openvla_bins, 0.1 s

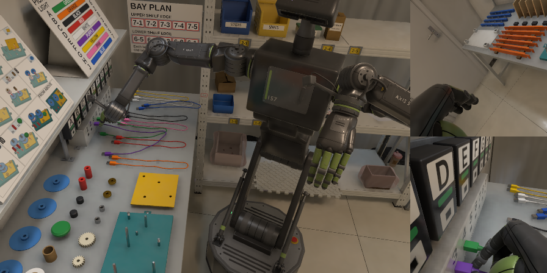R -460 -59 1443, -59 58 56, 12 -62 77, 0, tips 13 41 123, 16 57 126, 7 44 65, -10 41 58, -21 40 52. L 275 71 795, -6 80 60, 46 -51 73, 96, tips 15 12 123, 21 -106 124, 4 -106 125, -13 -107 122, -28 -104 102. Base. Camera 889, 6 -80 -60

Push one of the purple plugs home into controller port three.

129 128 129 128 128 128 0 128 127 129 128 128 128 128 128 127 128 129 127 128 128 128 128 128 128 128 128 128 255 128 128 128 128 128 128 128 128 128 128 128 128 128 128 128 128 128 128
